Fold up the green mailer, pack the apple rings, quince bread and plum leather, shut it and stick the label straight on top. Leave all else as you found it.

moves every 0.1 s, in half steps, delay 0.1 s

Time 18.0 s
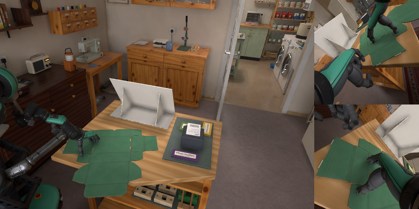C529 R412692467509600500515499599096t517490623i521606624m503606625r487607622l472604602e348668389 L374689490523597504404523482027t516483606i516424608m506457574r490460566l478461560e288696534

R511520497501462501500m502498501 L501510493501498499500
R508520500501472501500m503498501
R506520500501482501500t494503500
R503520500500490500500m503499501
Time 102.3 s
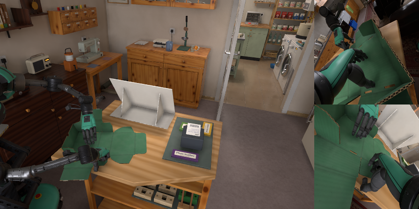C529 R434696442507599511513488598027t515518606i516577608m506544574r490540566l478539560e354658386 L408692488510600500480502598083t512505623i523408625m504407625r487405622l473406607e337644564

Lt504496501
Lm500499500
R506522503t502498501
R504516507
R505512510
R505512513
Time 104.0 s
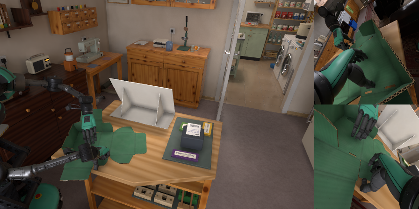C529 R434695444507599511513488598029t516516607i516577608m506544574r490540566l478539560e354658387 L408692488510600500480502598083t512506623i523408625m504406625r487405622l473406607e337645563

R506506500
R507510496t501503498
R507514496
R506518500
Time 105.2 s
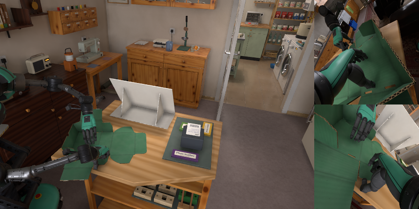C529 R434693444507598517513482598029t516516607i516577608m506544574r490540566l478539560e353659387 L408692488510600500480502598084t512506623i523408625m504406625r487405622l473406607e337645564

R503472517539500496500
R502474521541500497500
R502476530541500497500t501503499
R503480538538500497500
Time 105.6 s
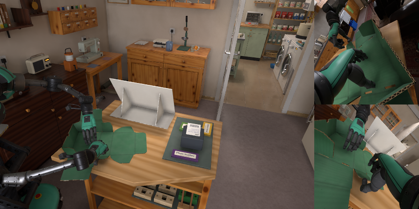C529 R434684447511590543511456589028t516517607i516577608m506544574r490540566l478539560e351662384 L408692488510600499480502598084t512506623i522409625m504406625r487405622l473406607e337644563

R503494549530500498500t501502499
R502510554520500499500
R503522541t501498501
Rt501494502
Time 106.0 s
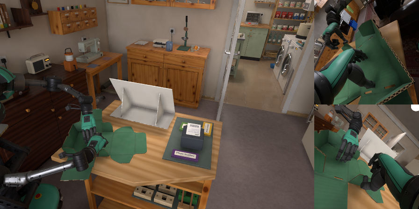C529 R433679455513580558510441580022t516523605i516577608m506544574r490540566l478539560e349666387 L408692488510600500480502598083t511506623i522408625m504406625r487405622l473406607e337644563

R510510507503500500500t500496501
Rt500497501
hold
hold
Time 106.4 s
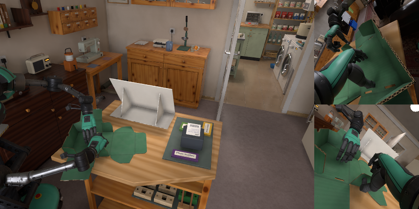C529 R433681457513580559510440579029t517516607i516577608m506544574r490540566l478539560e349667389 L408692488510600500480502598083t512505623i523408625m504406625r487405622l473406607e337644563

R506510505496500502500t499500500i500497500
R506512511489500503500i501491500
R505516524477500504500t500501500i501496500
R504520534469500504500t500506499i500498499m500500499r500500499l501500499
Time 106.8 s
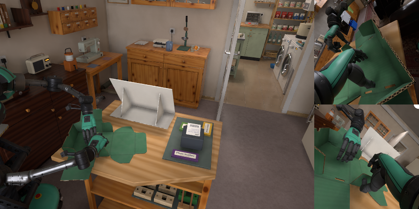C529 R433681458512583555510444582026t516516607i517571608m506544574r490540566l478539560e349666389 L408692488510600500480502598083t512505623i523408625m504406625r487405622l473406607e337644563

R503524541465500505500t501511498i501495497m500500497r500500497l501500497
R503530541462500505500t500507499i500498498
R503538541465500505500t501504499i500499500m500500497r500500497
R503544535472500504500t501502500i500500501m500500498r500501498l500501499
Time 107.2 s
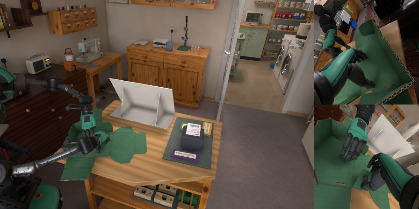C529 R432687466509595529512470595017t516524605i517568606m506544571r490540563l479539557e354661393 L408692488510600500480502598083t512505623i523408625m504406625r487405622l473406607e337644563

R504538525482500502500i500498501r500501499
R506522508490500502500t500503500i500497500
R508482483499500501500t501504499i501496499
R508448456504500501500t501505499i501495499m500500499r500500499e503478462
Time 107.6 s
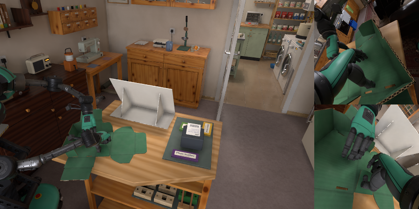C529 R431690469508598521512478597013t517527605i518566606m506544570r490541562l479540556e356660396 L408692488510600500480502598083t512505623i523408625m504406625r487405622l473406607e337644563

R509438435t501505499i501495499l500500499
R506452429t500505500i500496500m500500499
R507470443501500501500t500505499i500496499m500500499
R507486463t500497502i499504502m500500505r500500505l500499504
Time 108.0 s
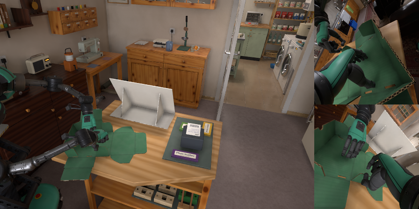C529 R431678456508597523512476596004t518533605i518560605m506544569r490541561l479540555e355656388 L408692488510600500480502598083t512505623i523408625m504406625r487405622l473406607e337644563

R507498484
R507504496
hold
hold
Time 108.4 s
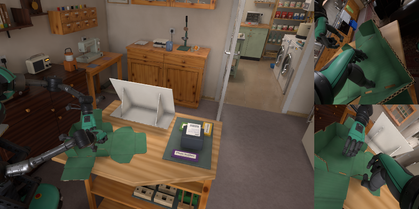C529 R431676453508597523512476596010t518529606i518565607m506544574r490541566l478539559e355655385 L408692488510600500480502598083t512505623i523408625m504406625r487405622l473406607e337644563

R502508489t500498500i500502500
R496508475503500500500t499492501i499507500
R489508451506498500500t498489501i498511500
R478508433508498500500t499491501i499509500
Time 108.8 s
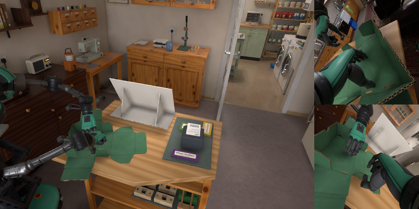C529 R430676449509597525512475596017t517524607i517569607m506544574r490541566l478539559e354656383 L408692488510600500480502598083t512505623i523408625m504406625r487405622l473406607e337644563

R472514422511498500500t499495499
R469524425513498501500
R471534432516496501500
R471540440516496501500
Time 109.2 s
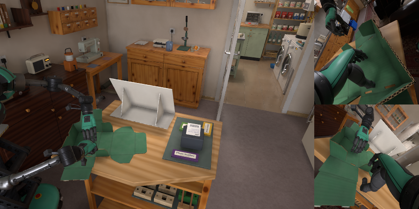C529 R423677434509594532510467594027t516517606i516576607m506544574r490541566l478539559e345660372 L408692488510600500480502598083t512505623i523408625m504406625r487405622l473406607e337644563

R470546447516498501500
R472548451516498501500e452514466
R472550454516498501500
R476546458514498500500
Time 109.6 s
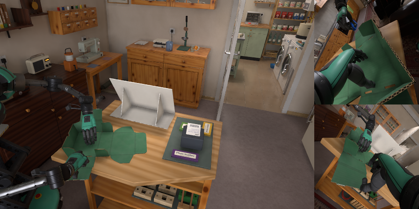C529 R415685424510590543508456590028t516517606i516576607m506544574r490541566l478539559e334664364 L408692488510600500480502598083t512505623i523408625m504406625r487405622l473406607e337644563

R483536471510500501500
R492524482507500501500
R500516492
hold
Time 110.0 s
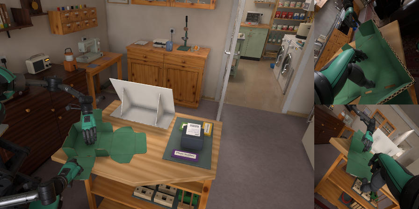C529 R411690418510586549507450586028t516517606i516576607m506544574r490541566l478539559e327667361 L408692488510600500480502598083t512505623i523408625m504406625r487405622l473406607e337644563

hold
R507506501
R507508501
R507514501
R506524500
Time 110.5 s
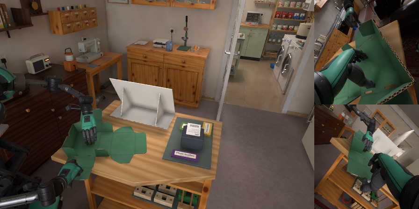C529 R411691418510586549507450586028t516517606i516576607m506544574r490541566l478539559e327667361 L408692488510600500480502598083t512505623i523408625m504406625r487405622l473406607e337644563

R504538501
R504548504
R503540517
R502520530
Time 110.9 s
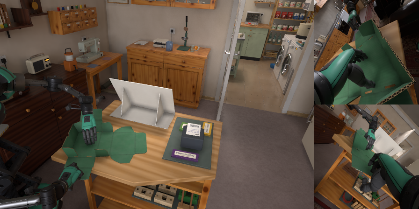C529 R411697419510586549508450586028t516517606i516576607m506544574r490541566l478539559e327669362 L408692488510600500480502598083t512505623i523408625m504406625r487405622l473406607e337644563

R504498534
R505484527
R505468515503500500500
R506458505507500501500
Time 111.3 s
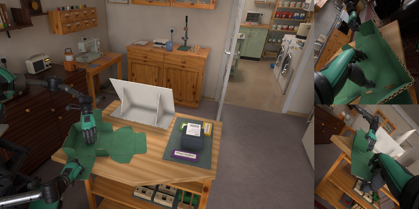C529 R410694425510586550507450586028t516517606i516576607m506544574r490541566l478539559e327669363 L408692488510600500480502598083t512505623i523408625m504406625r487405622l473406607e337644563

R507452504513500501500
R507450507516500501500e503490494
R505446513517500499500
R506444517517500499500
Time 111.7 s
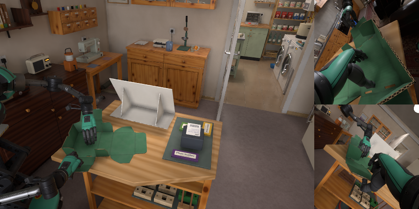C529 R410683426510582557507443582028t516517606i516576607m506544574r490541566l478539559e327669363 L408692488510600500480502598083t512505623i523408625m504406625r487405622l473406607e337644563

R504450531511500500500t501500500
R504456542
R504470539499500501500
R504486528
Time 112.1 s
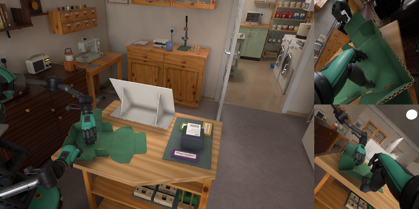C529 R409672433511578562507438578028t516517607i516576607m506544574r490541566l478539559e328668363 L408692488510600500480502598083t512505623i523408625m504406625r487405622l473406607e337644563

R506500514499500501500
Rt500501500
R507506501
hold
R506506503i500497500
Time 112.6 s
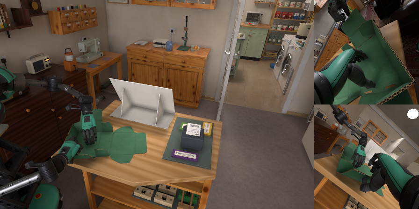C529 R409670435510579561507438578027t517518607i516576607m506544574r490541566l478539559e329668364 L408692488510600500480502598083t512506623i523408625m504406625r487405622l473406607e337644563

R506502508499500501500i501492500
R506496517497500500500t500501500i501493500
R505486532494500500500t500506499i500498499m500500499r500500499l501500499
R503480547493500502500t501512497i501495497m500500497r500500497l501500497
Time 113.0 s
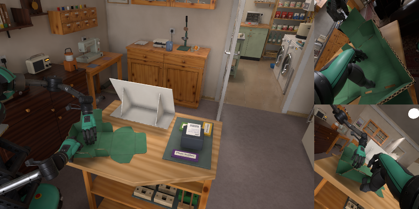C529 R409669437511579560507439579023t516518607i517569607m506544574r490541566l478539559e330667364 L408692488510600500480502598083t512506623i523408625m504406625r487405622l473406607e337644563

R503480558490500502500t502518495i502489494
R502486565487500502500t502515496i502489495m500500497r500500497l501500497e531482510
R502496568486500503500t502515495i502489496m500500497r500500497l501500497
R501504566486500503500t501509498i501494500m500500497
